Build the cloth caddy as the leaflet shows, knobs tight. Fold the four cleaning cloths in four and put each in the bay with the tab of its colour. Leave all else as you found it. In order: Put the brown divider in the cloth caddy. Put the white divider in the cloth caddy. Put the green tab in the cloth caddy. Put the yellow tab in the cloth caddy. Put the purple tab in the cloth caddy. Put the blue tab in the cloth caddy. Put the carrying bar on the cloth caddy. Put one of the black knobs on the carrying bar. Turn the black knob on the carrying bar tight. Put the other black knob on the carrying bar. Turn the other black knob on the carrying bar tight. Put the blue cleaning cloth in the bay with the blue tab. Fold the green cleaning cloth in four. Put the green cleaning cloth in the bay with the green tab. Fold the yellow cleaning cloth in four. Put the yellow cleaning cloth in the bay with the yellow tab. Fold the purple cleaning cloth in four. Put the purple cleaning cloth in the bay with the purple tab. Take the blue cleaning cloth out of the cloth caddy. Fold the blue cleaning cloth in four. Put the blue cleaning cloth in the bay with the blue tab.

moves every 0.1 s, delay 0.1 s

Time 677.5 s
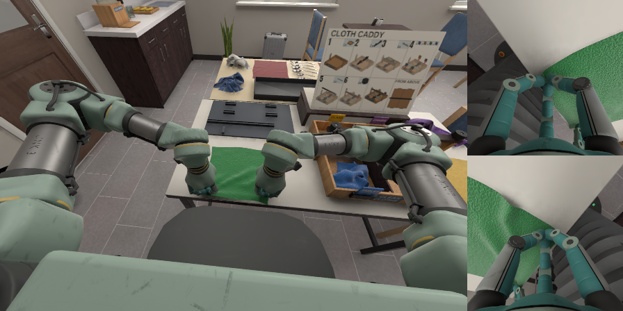C552 R527628310500600500488500401000t500494648i505503649m495503649e597568311 L475627312500600501506499600001t500510644i505494642m492501642e409551324 E505552

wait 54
R498500499 L497499499
R496500499 L495499499
R491500498 L491499499e490497496
R487499498 L487499499e487496495
R482500498 L483498499e483496492
R480500498 L481498499e481495490
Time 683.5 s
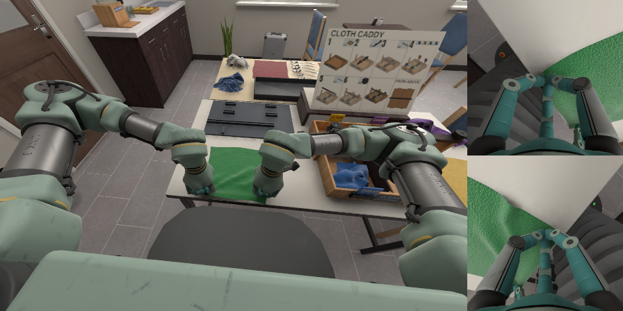C552 R524628310500600500488500401000t500494648i505503649m495503649e594569312 L473627312500600501505499600001t500510644i505494642m492501642e406551323 E505552

R478500498 L479499499
R478500497 L479499499
R477499497 L479499498
R477499497 L479499499
R477500498 L479499499
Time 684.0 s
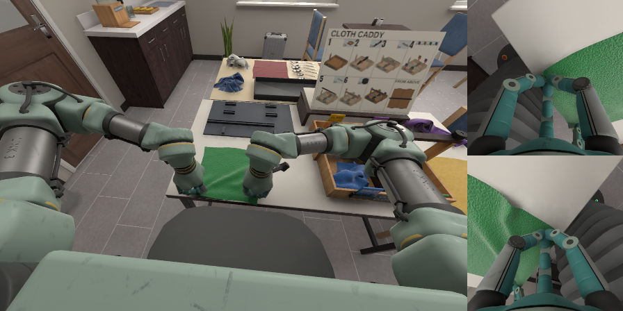C552 R516628309500600500488500401000t500494648i505503649m495503649e584570316 L465627312500600501506499600001t500510644i505494642m492501642e397549318 E505552

R478500498 L479499499
R478500498 L479498499
R478500497 L479498498
R477499497 L479499499
R478499497 L479499499
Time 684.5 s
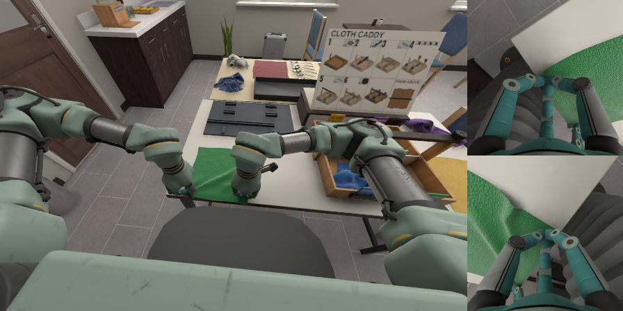C552 R507628309500600500487500401000t500494648i505503649m495503649e575571319 L457627312500600501505499600001t500510644i505494642m492501642e389548312 E505552

R478500498 L479499499
R478500498 L480499499
R478500498 L480499498
R478499498 L480499499
R478499498 L479498499
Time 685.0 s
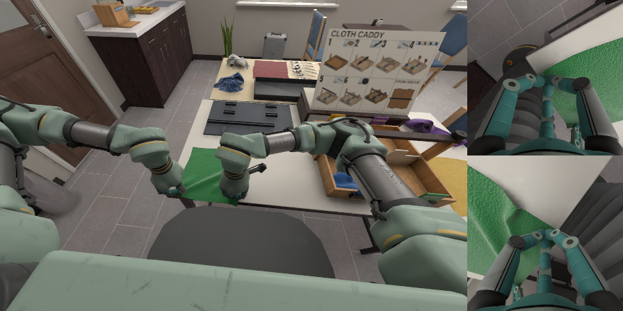C552 R499628308500600500488500401000t500494648i505503649m495503649e568571320 L450627312500600501505499600001t500510644i505494642m492501642e383548306 E505552

R478500498 L479498499
R479500498 L481498499
R481500498 L483499498
R485500498 L487499498
R489499498 L490499499
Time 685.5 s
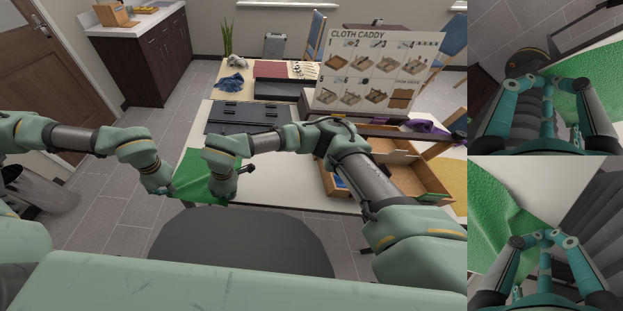C552 R491628308500600500488500401000t500494648i505503649m495503649e559571321 L441627312500600501505499600001t500510644i505494642m492501642e375548298 E505552

R493499498 L494499499
hold
R499500499
hold
hold
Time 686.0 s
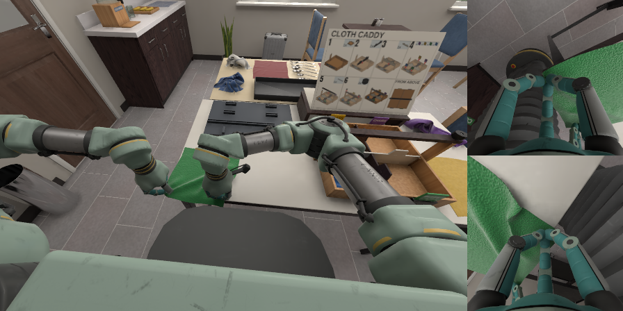C552 R488628308500600500488500401000t500494648i505503649m495503649e557571321 L439627312500600501505499600001t500510644i505494642m492501642e374548296 E505552

hold
hold
L502498499
hold
hold
L502499499
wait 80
R501499499
R501497499t500522486i472484477m528484477
R500495498t500516490i479488484m521488484
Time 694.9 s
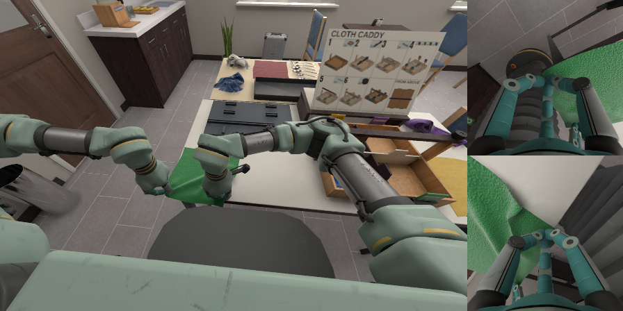C552 R488628308500600500488500401000t500494648i505503649m495503649e557571321 L440627312500600501505499600001t500510644i505494642m492501642e374548297 E505552

R499493498t500507495i490494492m510494492
R499492497t500494498i505503497m495503497
R499491497t500500499i501500498m500501498
Rt500494500i506503499m494504499
R500494498
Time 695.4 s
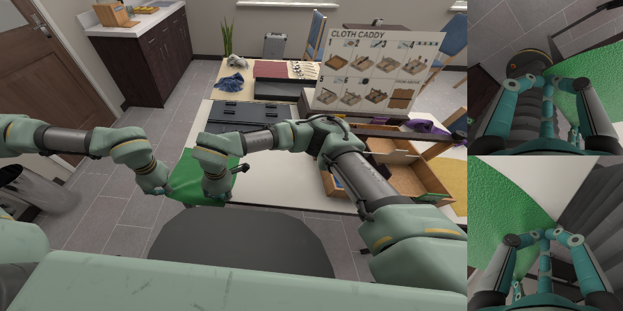C552 R487626307500600500488500401002t500491647i508504646m492504647e556570322 L440627312500600501505499600001t500510644i505494642m492501642e374548297 E505552

hold
Rm498501500
hold
hold
hold
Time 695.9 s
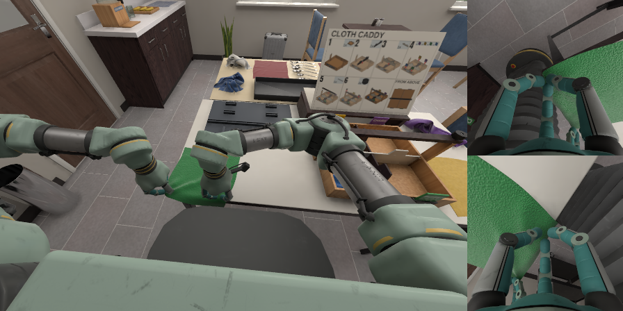C552 R487625307500600500488500401012t500486647i512507646m488507647e556569322 L440627312500600501505499600001t500510644i505494642m492501642e374548297 E505552

hold
R502499499
hold
hold
hold
hold
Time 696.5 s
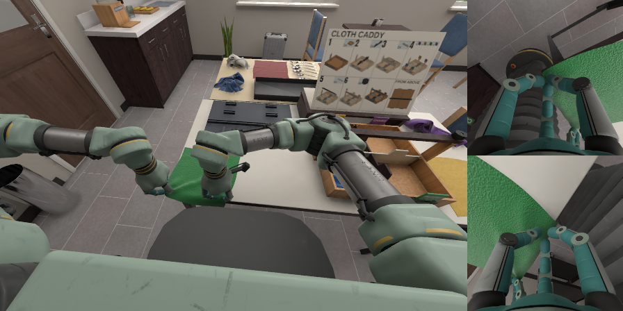C552 R488625307500600500488500401012t500486647i512507646m488507647e556569322 L440627312500600501505499600001t500510644i505494642m492501642e374548297 E505552

L501498500
R502499500 L502498501 B498501500
R504499502 L504498503 B497502500
R505498504 L505499504 B495504500
R507498506 L507499505 B493505500
R508498509 L508499508e510497511 B491506500
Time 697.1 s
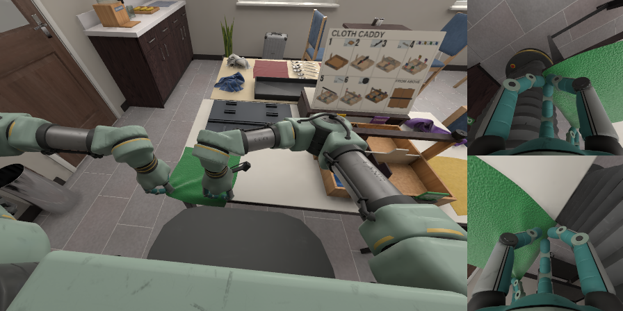C553 R485627304500600500486500401012t500486647i512507646m488507647e554571317 L437629310500600501507499600001t500510644i505494642m492501642e372550295 E505552

R509499510 L510498509 B490506500
R511499512 L512498512 B489507500
R513499514 L513498514 B488508500
R514498515 L513499515 B487509500
R514498515 L513499515 B486509500
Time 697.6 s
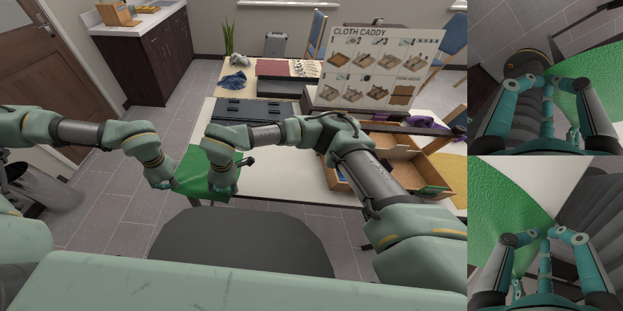C553 R489631308500600500487500401012t500486647i512507646m488507647e559574316 L441633313500600501506499600001t500510644i505494642m492501642e376553298 E505552

R514499516 L514499516 B486510500
R515499516 L515498516500500500500 B486510501
R515499517 L516498516 B486510501
R515499517 L515499516 B486509500
R515499515 L515499516 B486509500
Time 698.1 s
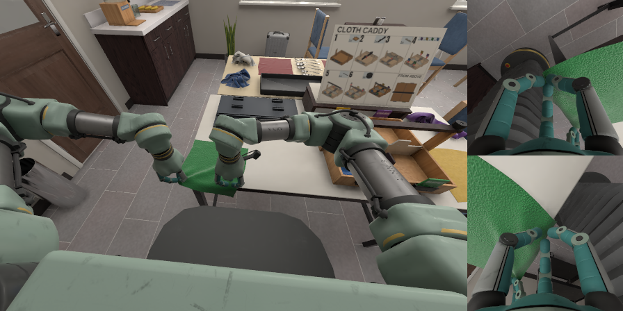C552 R499627317500600500487500401012t500486647i512507646m488507647e569569320 L451629322500600500506500600001t500510644i505494642m492501642e386548306 E505552

R515499515 L514499515 B487508500
R513499513 L513499514 B488508500
R512498513 L512499512 B489507500
R511499512 L511499512 B490507500
R509498510 L509499510 B492505500
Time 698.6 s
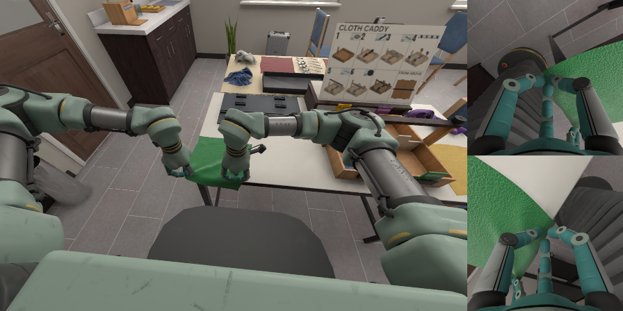C552 R497625321500600500488500401012t500486647i512507646m488507647e567566316 L449628325500600500505500600001t500510644i505494642m492501642e384547308 E505552

R508499508 L508498508 B494504500
R506499506 L506498506 B496503500
R505499503 L505498503 B497502500
hold
hold
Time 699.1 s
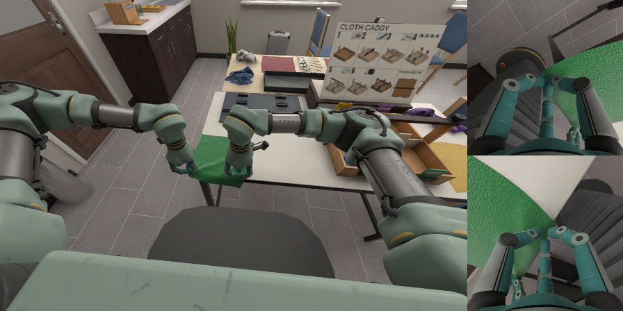C552 R503625326500600500487500401012t500486647i512507646m488507647e573565319 L455627331500600500506500600001t500510644i505494642m492501642e391547313 E505552

hold
hold
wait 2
R500499498501500500500t500499499i501501500m499500500
R500499498502500500500t500497499i503502500m497502500
R500499497503500500500t500497500
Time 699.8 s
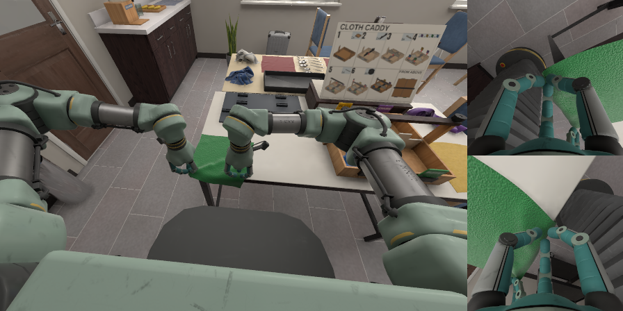C552 R503625326500600500487500401013t500486646i512507646m488507647e573565319 L455627331500600500506500600001t500510644i505494642m492501642e391547313 E505552

R500498497504500500500t500496500i504502500m496502500
R499498496505500500500t500496500i503502500m497502500
R499498496506500499500t500496500i504502500m496502500
R498499495507500499500t500496500i504502500m496502500
R498499495507500499500t500496500i504502500m496502500
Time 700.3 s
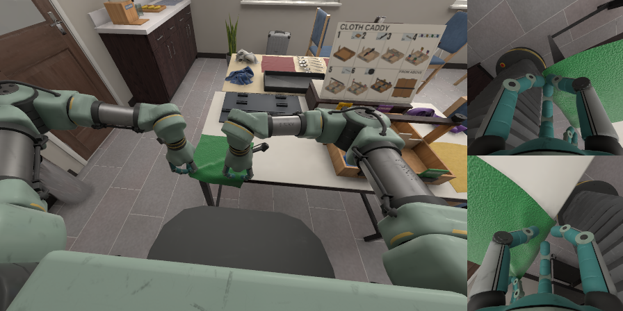C552 R503625326501600507487507401026t500479646i518510646m482510646e572564319 L455627331500600500506500600001t500510644i505494642m492501642e391547313 E505552

R498499495507500499500t500495500i504503500m496502500
R499498495507500500500i504503500m496502500
R499498495508500500500t500495500i504503500m496503500
R499498495508500500500t500496500i504502500m496502500
R498499495508500499500t500495500i504502500m495503500
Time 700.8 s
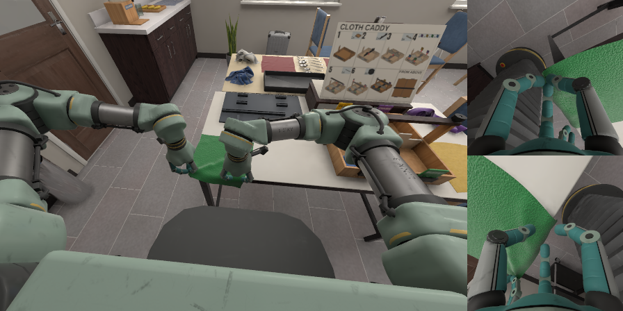C552 R502625324501599517487517402039t500472646i524514646m476514646e571563319 L455627331500600500506500600001t500510644i505494642m492501642e391547313 E505552

R498499495507500499500t500496500i504502500
R498499495507500499500t500495500i505503500m495503500
R498498495507500499500e492493502
R499498495507500499500t500495500i505503500m496503500e493488503
R499499495507500499500t500496500m496502500e492487503
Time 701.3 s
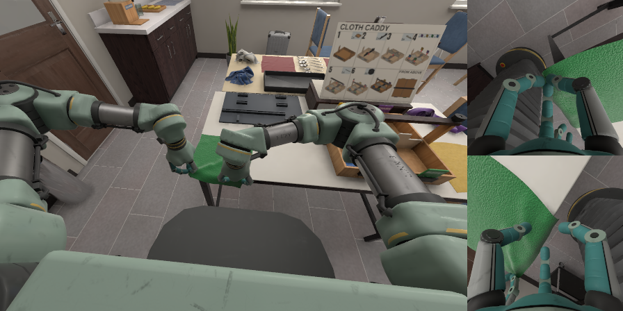C552 R501624323502597526487526404053t500465646i530517646m470517647e568561320 L455627331500600500506500600001t500510644i505494642m492501642e391547313 E505552

R498499495507500500500t500495500i505503500m495503500e492486503
R498499495507500500500t500496500e489488502
R498498495507500500500t500496500i504502500m496502500e489487502
R499498496506500499500t500496500i503502500m497502500e490488502
R499499496505500499500e492490502
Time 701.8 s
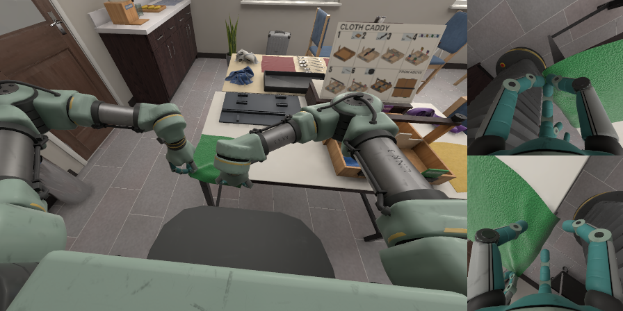C552 R500624322503594534488534407065t500459646i535520646m465520647e565557321 L455627331500600500506500600001t500510644i505494642m492501642e391547313 E505552

Re492490501
R500499498502500500500
hold
R501499498m499500500
hold
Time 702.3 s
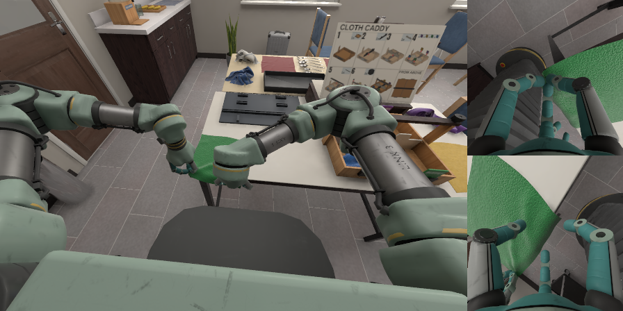C552 R500625322503593537488537408069t500457646i537521646m463521646e562553321 L456627331500600500506500600001t500510644i505494642m492501642e391547313 E505552

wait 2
R501500499501500500500
R501502499e497496500
R501504499502500500500e494494500
R501505499503500500500e492493500
R501507498504500500500e491494501
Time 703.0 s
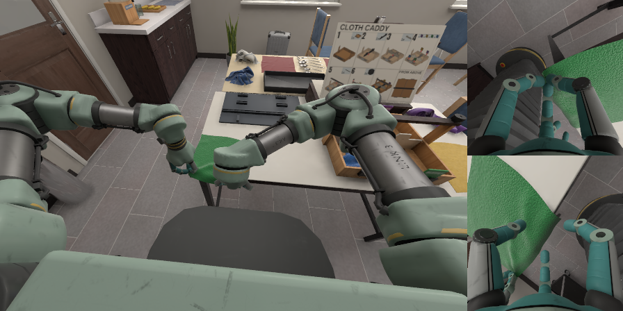C552 R500625322504592538488538408069t500457646i537521646m463521646e561552322 L455627331500600500506500600001t500510644i505494642m492501642e391547313 E505552

R501509498505500500500e491496501
R502510499505500500500e491498501
R502510499505500499500e491498501
R502510499505500499500e490500501
R501509498505500500500
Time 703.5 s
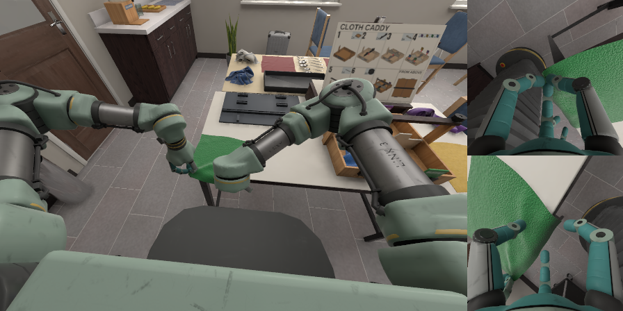C552 R500629322504590544488544411069t500457646i537521646m463521646e557550322 L455627331500600500506500600001t500510644i505494642m492501642e391547313 E505552

R501508498
R501507498
R501506499
R501504499
R501503499
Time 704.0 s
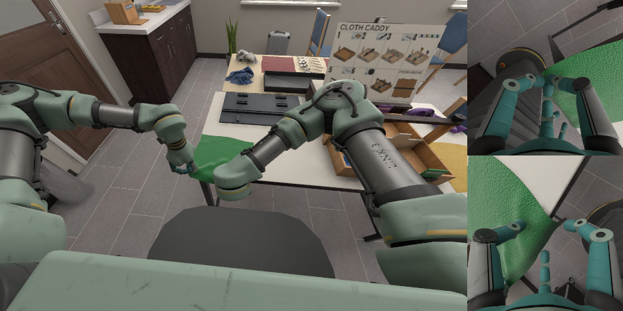C552 R500632322504588547488547413069t500457646i537521646m463521646e555552322 L456627331500600500506500600001t500510644i505494642m492501642e391547313 E505552

R501502499
hold
hold
hold
R501500499
Rt500498500i502501500m498501500
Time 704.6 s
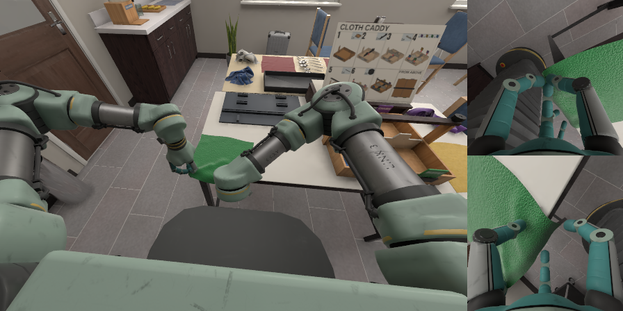C552 R500633322504588547488547413069t500457646i537521646m463521646e555553322 L456627331500600500506500600001t500510644i505494642m492501642e391547313 E505552

R501501499
R501501500t500496500i504502500m497502500
hold
R501500501t500496500i504502500m497502500
R501500501
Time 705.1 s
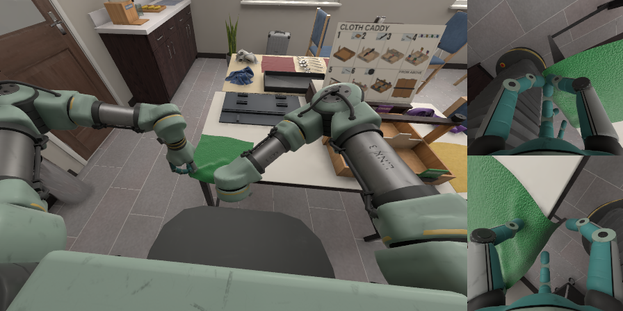C552 R500634322504588547488547413078t500453646i540523646m460523646e555553322 L455627331500600500506500600001t500510644i505494642m492501642e391547313 E505552

Rt500496500i503502500m496502500
R501501500m497502500
R501501500t500497500i503502500m496502500
Rt500498500
R501500501t500497500i504502500m497502500
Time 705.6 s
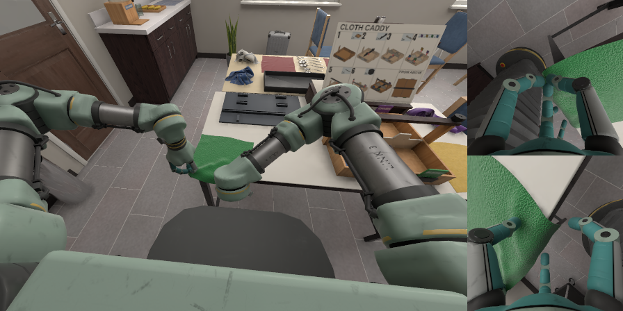C552 R500635323504588547488547413087t500448646i544526646m455526646e555554322 L455627331500600500506500600001t500510644i505494642m492501642e391547313 E505552

R501500501t500497500
hold
R500500500
hold
hold
hold
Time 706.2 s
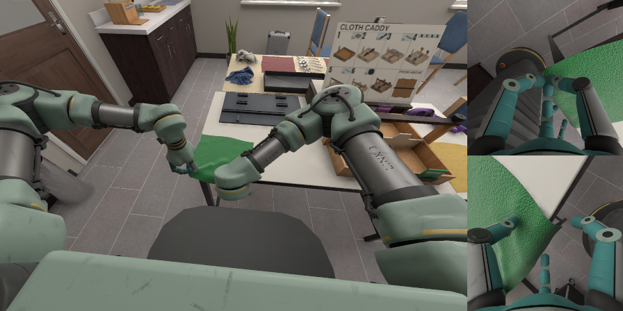C552 R500635323504588547488547413092t500446646i547527646m453527646e556554322 L455627331500600500506500600001t500510644i505494642m492501642e391547313 E505552

hold
R501499499
R501500499
R501501499
hold
R501501499
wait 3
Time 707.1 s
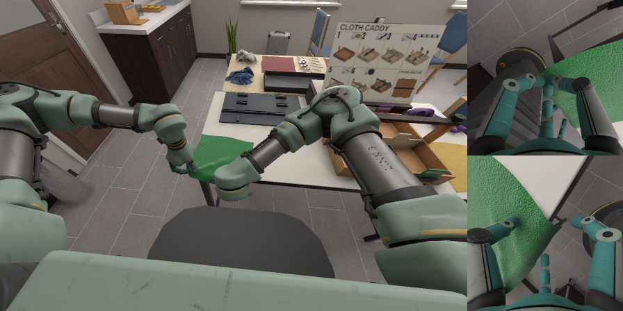C552 R500636323504588547488547413093t500445646i547527646m453527646e555554322 L455627331500600500506500600001t500510644i505494642m492501642e391547313 E505552

R502500500t500498500i502501500m498501500
R503500500t500497500i503502500m496502500
R503501501t500496501i504502500m496502500
Rt500496501i503502500m497502500
R501501501t500496500i503502500m497502500
R501501501t500497500i503502500m497502500
